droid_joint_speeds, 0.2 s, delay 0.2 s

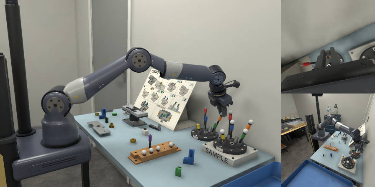R joints 26 66 29 21 62 158, 756 -263 127, 48 11 -87, -13 -97 -20, 17. Torso joints 508. Base. Camera -155 -959 480, 52 82 -24, 85 -53 2

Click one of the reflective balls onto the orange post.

[0.00, -0.01, 0.09, 0.01, -0.08, -0.03, 1.00, -0.001, 0.000, 0.000, 0.00]
